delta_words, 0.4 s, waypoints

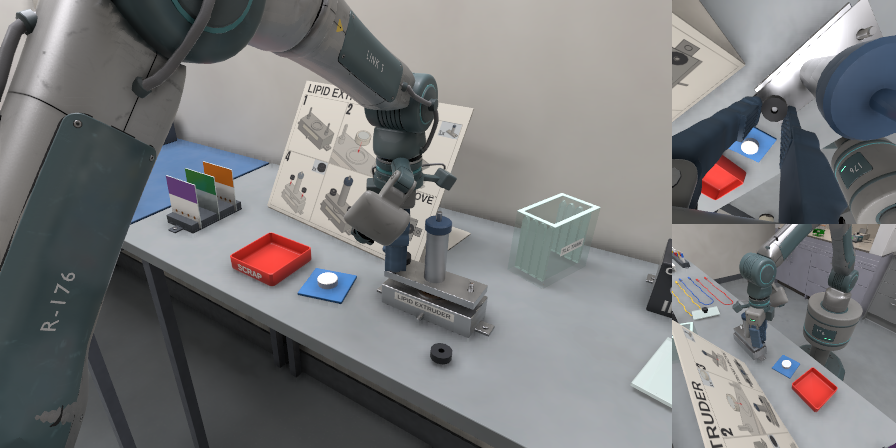R 77 395 604, -1 100 0, -7 0 -100, 28. Camera 473, -2 47 88, 100 4 0

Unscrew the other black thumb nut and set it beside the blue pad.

R right 10 up 1 near 1 ccw 27 open 15
